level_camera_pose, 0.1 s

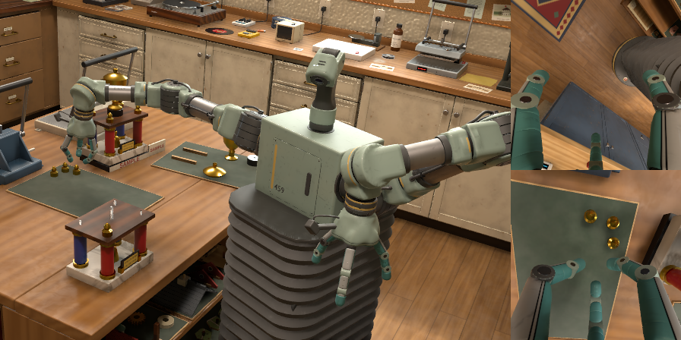R -500 925 2022, -13 99 8, 75 5 66, 37, tips 0 -26 146, 23 13 147, -23 13 147. L 248 717 1110, 0 100 0, -69 0 73, 142, tips 0 82 147, 71 -41 147, -71 -41 147. Base. Camera 1019, 4 41 91, 100 -9 0
R375731756487599508575505566037t500500500i500500500m500500500 L562679528500600500431500573142t500500500i500500500m500500500 B500500500

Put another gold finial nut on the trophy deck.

R370737768484598509566503575037t500501499m499500500
